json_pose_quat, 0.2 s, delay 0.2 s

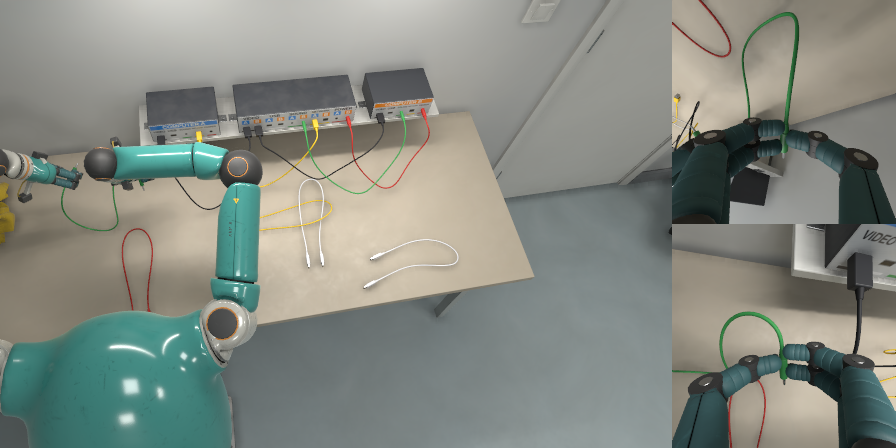R 557 -52 166, 40 -15 -90, 7 -98 19, 2, tips 0 -11 130, 12 7 131, -12 9 132. L 583 113 174, 32 -42 -85, 66 74 -11, 1, tips 0 10 131, 12 -7 131, -12 -9 132. Base. Camera -220 -287 1347, 42 -18 -89, -22 -97 10
{"right": {"position": [0.557, -0.052, 0.166], "rotation": [0.086, 0.974, 0.056, 0.202], "gripper": 0.002, "thumb": [0.000, -0.011, 0.130], "index": [0.012, 0.007, 0.131], "middle": [-0.012, 0.009, 0.132]}, "left": {"position": [0.583, 0.113, 0.174], "rotation": [0.231, 0.329, 0.904, -0.147], "gripper": 0.001, "thumb": [0.000, 0.010, 0.131], "index": [0.012, -0.007, 0.131], "middle": [-0.012, -0.009, 0.132]}, "base": [0.000, 0.000, 0.000]}

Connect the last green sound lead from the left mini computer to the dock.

{"right": {"position": [0.554, -0.080, 0.175], "rotation": [0.048, 0.951, -0.201, 0.232], "gripper": 0.000, "thumb": [0.000, 0.008, 0.115], "index": [0.012, -0.009, 0.120], "middle": [-0.012, -0.009, 0.120]}, "left": {"position": [0.568, 0.086, 0.186], "rotation": [0.204, 0.194, 0.947, -0.152], "gripper": 0.000, "thumb": [0.000, -0.015, 0.108], "index": [0.012, 0.014, 0.116], "middle": [-0.012, 0.015, 0.115]}}
